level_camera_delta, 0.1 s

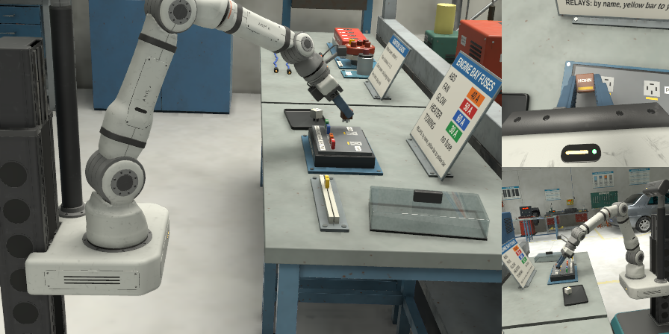R 269 508 1854, 64 76 12, 18 1 -98, 25. Base. Camera 607, 1 34 94, 100 -3 0

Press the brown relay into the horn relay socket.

R508501478500516500475 B500500500
